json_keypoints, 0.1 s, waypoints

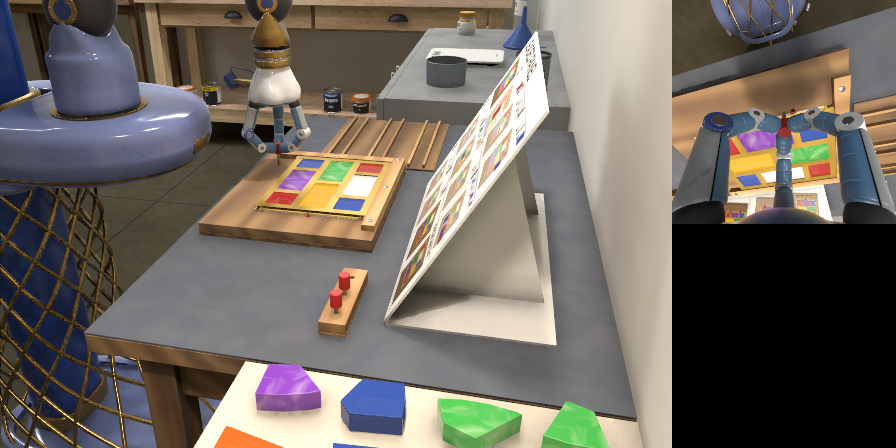R 363 53 56, 0 0 -100, 70 72 0, 9, tips 0 -12 131, 11 6 132, -11 6 132. Base. Camera 739 -929 435, -24 86 -45, 97 26 -2
{"arm": {"points": [363.2, 53.2, 175.9, 352.9, 42.9, 56.0, 373.0, 63.5, 55.9], "thumb": [0.0, -12.0, 131.4], "index": [11.0, 6.4, 131.6], "middle": [-10.8, 6.1, 131.6]}, "base": [0.0, 0.0, 0.000]}

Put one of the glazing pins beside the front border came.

{"arm": {"points": [371.2, 61.3, 167.9, 364.1, 54.4, 47.9, 378.0, 68.8, 48.0], "thumb": [0.0, -5.8, 127.8], "index": [1.1, 0.8, 124.9], "middle": [-1.8, 0.1, 125.6]}, "base": [0.0, 0.3, 0.001]}
